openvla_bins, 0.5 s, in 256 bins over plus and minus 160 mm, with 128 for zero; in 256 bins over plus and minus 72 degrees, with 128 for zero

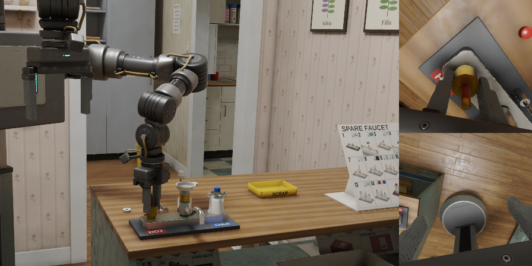R -270 -44 979, -4 98 19, -65 12 -75, 110. L -135 209 1428, -3 98 19, 52 -15 84, 32. Base. Camera 550, 4 -98 -19

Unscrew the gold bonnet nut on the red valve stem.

128 128 128 128 128 128 255 128 128 128 132 29 109 53 128 128 128
